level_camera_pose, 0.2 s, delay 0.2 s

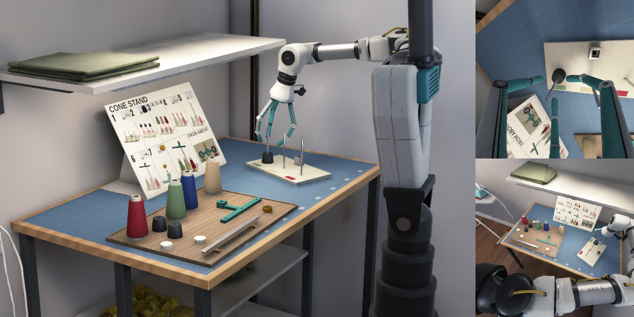R 104 677 2399, -24 96 13, 8 15 -99, 57, tips 0 -35 200, 31 17 199, -30 17 199. Camera 772, 0 30 96, 100 0 0
R526669850476596513508515401057t500500500i500500500m500500500

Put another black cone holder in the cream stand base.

R523646836477597512514515402058
